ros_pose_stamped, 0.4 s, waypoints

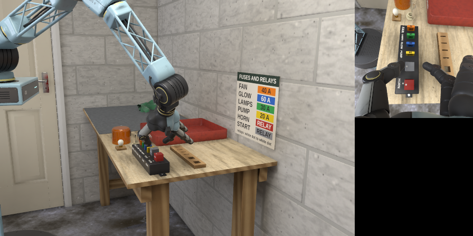R 663 -271 104, -5 64 -77, 99 11 3, 45, tips 0 -35 175, 30 120 161, 0 33 178, -30 123 159. Base. Camera 466 -1390 434, 23 95 -21, 97 -24 0
pose: {position: {x: 0.6628, y: -0.2714, z: 0.1040}, orientation: {x: -0.621, y: -0.705, z: -0.239, w: 0.244}}
gripper: {position: 0.0447}
thumb: {thumb_x: 0.0000, thumb_y: -0.0351, thumb_z: 0.1755}
index: {index_x: 0.0303, index_y: 0.1201, index_z: 0.1612}
middle: {middle_x: 0.0000, middle_y: 0.0329, middle_z: 0.1776}
ring: {ring_x: -0.0303, ring_y: 0.1230, ring_z: 0.1586}
base: {forward: 0.0000, left: 0.0000, turn_left: 0.000}

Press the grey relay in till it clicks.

pose: {position: {x: 0.6895, y: -0.2676, z: 0.0990}, orientation: {x: -0.621, y: -0.705, z: -0.239, w: 0.245}}
gripper: {position: 0.0452}
thumb: {thumb_x: 0.0000, thumb_y: -0.0358, thumb_z: 0.1753}
index: {index_x: 0.0303, index_y: 0.1247, index_z: 0.1575}
middle: {middle_x: 0.0000, middle_y: 0.0329, middle_z: 0.1777}
ring: {ring_x: -0.0303, ring_y: 0.1240, ring_z: 0.1571}
base: {forward: -0.0001, left: 0.0000, turn_left: 0.000}
